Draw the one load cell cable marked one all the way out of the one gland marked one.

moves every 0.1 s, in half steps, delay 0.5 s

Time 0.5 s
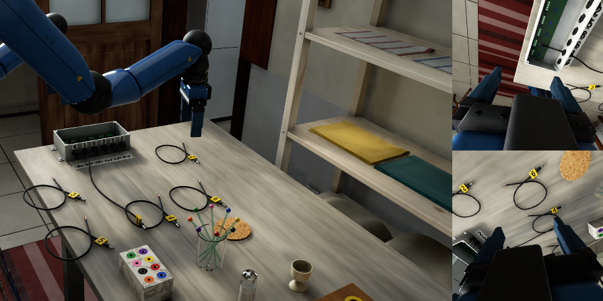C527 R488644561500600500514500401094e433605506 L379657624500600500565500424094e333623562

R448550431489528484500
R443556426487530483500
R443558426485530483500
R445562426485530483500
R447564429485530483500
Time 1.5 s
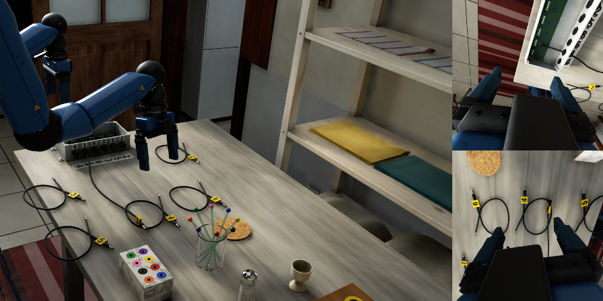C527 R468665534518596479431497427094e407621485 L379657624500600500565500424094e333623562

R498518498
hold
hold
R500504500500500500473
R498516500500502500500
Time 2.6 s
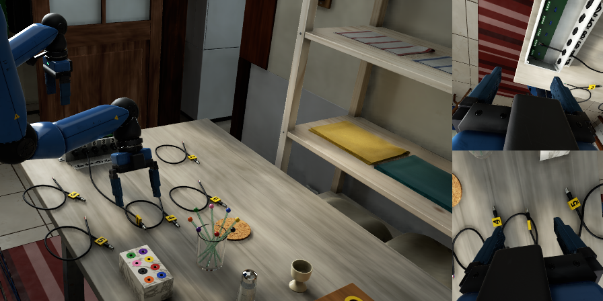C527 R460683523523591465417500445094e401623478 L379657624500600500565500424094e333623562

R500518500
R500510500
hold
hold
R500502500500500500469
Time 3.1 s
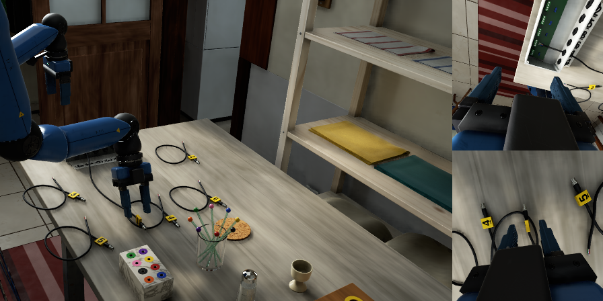C527 R459695523522591464416499446031e403623481 L379657624500600500565500424094e333623562

hold
hold
hold
hold
hold
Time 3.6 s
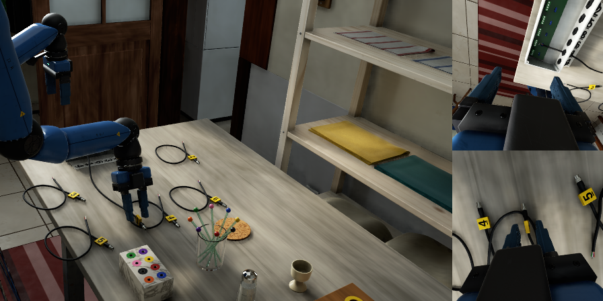C527 R459696523522591464416499446031e403623481 L379657624500600500565500424094e333623562

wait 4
R500504500
hold
hold
R500494498
R503482493
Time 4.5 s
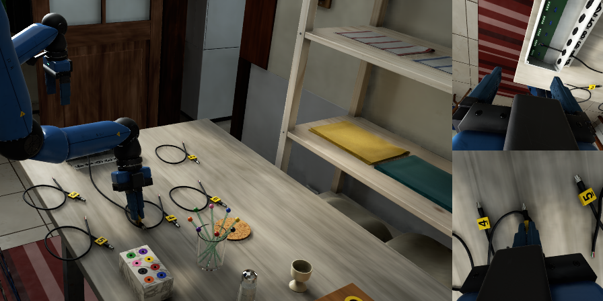C527 R459696523522591464416499446006e403623481 L379657624500600500565500424094e333623562

R515476476
R526476460
R533484447
R536492440
R536498438
R536500438
R538502440
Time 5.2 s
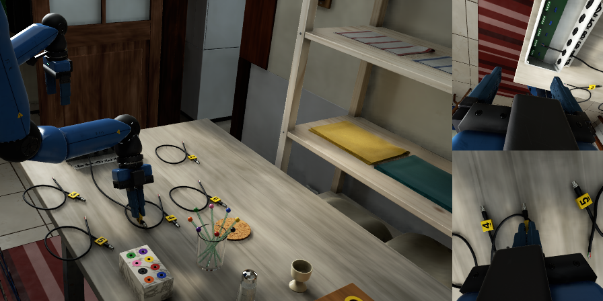C527 R461692521522591464416500446006e402623479 L379657624500600500565500424094e333623562

R538506440
R536510442
R533514443500500498500
R527520456
R518526471
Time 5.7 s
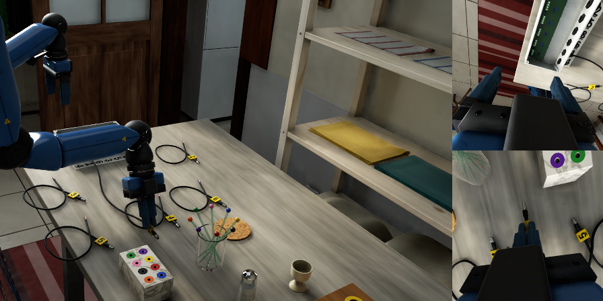C527 R470690505522591465416499446006e399624473 L379657624500600500565500424094e333623562

R511524486
R505516495
R500510500
hold
R500502500
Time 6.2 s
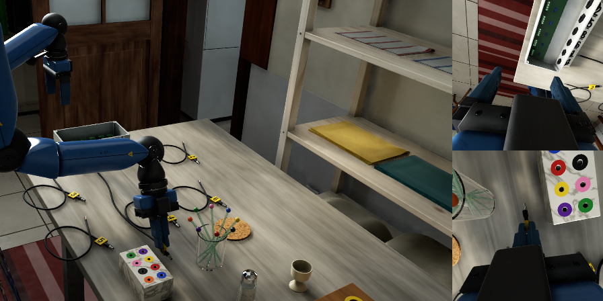C527 R480693490522591465416500446006e399624470 L379657624500600500565500424094e333623562

hold
R500502500500500500524
hold
hold
hold
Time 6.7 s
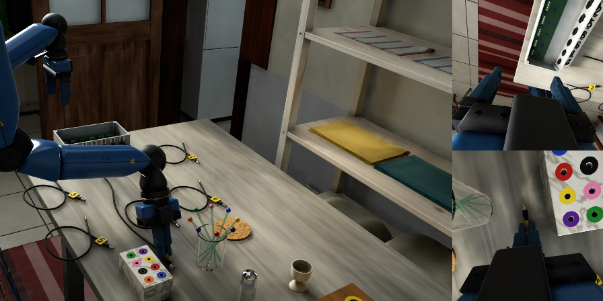C527 R481696488523591465416500446006e400624471 L379657624500600500565500424094e333623562

hold
hold
hold
R497492504
R494478509
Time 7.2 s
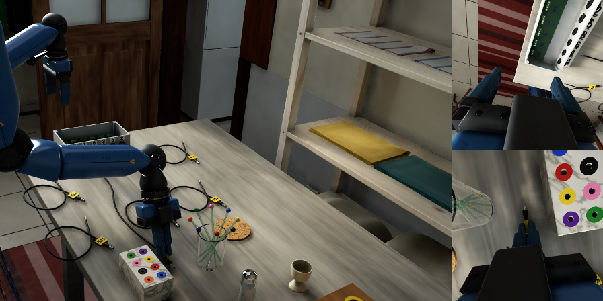C527 R481696488523591465416500446020e400624471 L379657624500600500565500424094e333623562

R488456518
R483438527
R480430531
R480428531
R480428531
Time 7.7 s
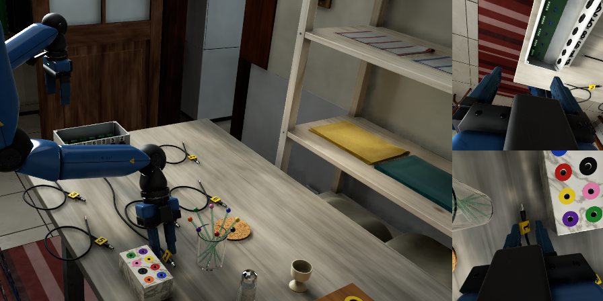C527 R481695488523591465416500446030e400624471 L379657624500600500565500424094e333623562

R480434531500500500540
R485452524500500500540
R491470513498500502540
R497488506498500502540
R500498502500500500540
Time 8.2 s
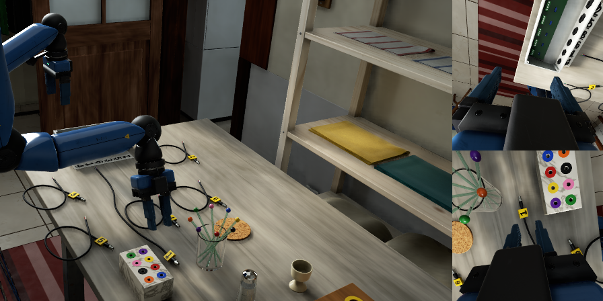C527 R476676496523591465416501446030e397624470 L379657624500600500565500424094e333623562

R500502500500500500540
hold
hold
hold
hold
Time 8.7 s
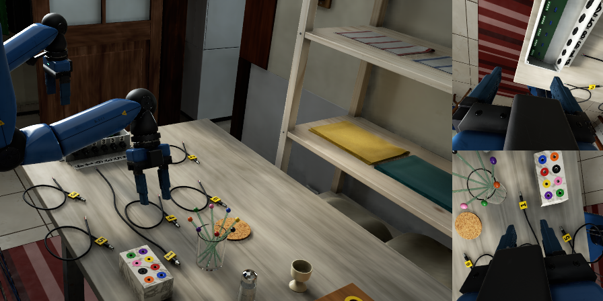C527 R473666500523590464416500446061e398624471 L379657624500600500565500424094e333623562

hold
hold
hold
hold
hold
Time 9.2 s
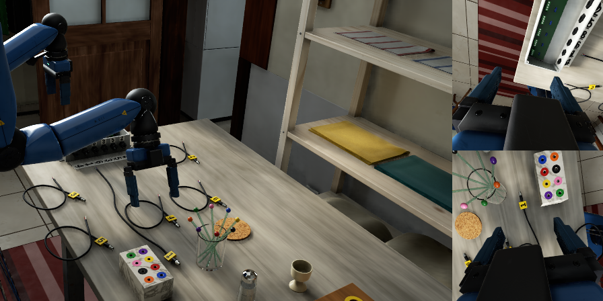C527 R473666500523590464416500446094e398624471 L379657624500600500565500424094e333623562

hold
hold
hold
hold
hold
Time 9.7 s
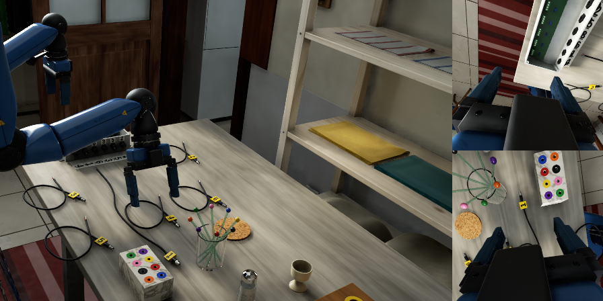C527 R473666500523590464416500446094e398624471 L379657624500600500565500424094e333623562

done
